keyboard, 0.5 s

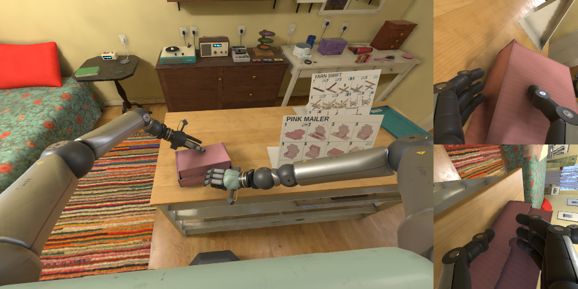R -25 632 311, -83 53 19, -52 -85 9, 33, tips 0 -27 145, 23 25 146, 0 24 146, -23 24 147. L -86 627 496, 82 57 -1, 38 -56 -74, 69, tips 0 45 145, 23 -42 147, 0 -42 147, -23 -42 146. Base. Head -5 50. Camera 1526, 0 77 64, 100 0 0

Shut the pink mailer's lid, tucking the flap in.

R> d87 r60 w12 k1 e6 l2 x16 thumb 0 6 -2 index 0 -2 0 middle 0 -2 0 ring 0 -3 -1 L> a1 r21 w4 x9 thumb 0 -1 1
